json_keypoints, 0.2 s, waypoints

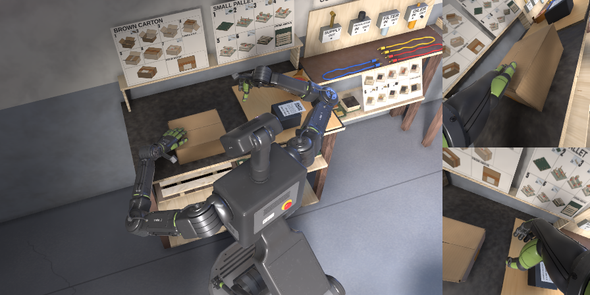R 476 -306 259, 13 21 -97, 86 -50 1, 52, tips 15 13 125, 21 80 126, 4 80 125, -13 81 122, -27 83 110. L 545 44 67, 13 -24 -96, -43 86 -28, 30, tips 56 -104 74, 26 -143 97, 4 -155 100, -18 -145 97, -40 -124 85. Base. Camera -545 515 1481, 53 -35 -77, -61 -79 -6
{"right": {"points": [460.3, -330.8, 375.5, 445.1, -287.7, 258.8, 507.4, -324.2, 259.6], "thumb": [14.6, 13.0, 124.7], "index": [21.4, 80.4, 125.5], "middle": [4.0, 80.0, 125.4], "ring": [-12.8, 80.8, 121.7], "little": [-27.4, 82.5, 109.6]}, "left": {"points": [528.5, 73.2, 182.2, 533.7, 65.7, 59.9, 555.4, 22.8, 73.7], "thumb": [56.0, -103.9, 74.2], "index": [26.4, -143.0, 97.2], "middle": [4.0, -154.6, 100.5], "ring": [-17.9, -145.0, 97.1], "little": [-39.8, -123.5, 84.7]}, "base": [0.0, 0.0, 0.000]}

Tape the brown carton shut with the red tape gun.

{"right": {"points": [461.5, -330.2, 374.8, 446.0, -287.4, 258.1, 508.1, -323.8, 258.6], "thumb": [14.7, 13.1, 124.7], "ring": [-12.9, 81.2, 121.6], "little": [-27.4, 82.7, 109.5]}, "left": {"points": [529.4, 72.4, 178.4, 536.1, 60.8, 57.8, 551.4, 30.6, 66.6], "thumb": [55.4, -103.5, 74.1], "index": [25.3, -139.9, 101.0], "middle": [5.1, -150.1, 104.4], "ring": [-17.9, -144.7, 97.4]}}
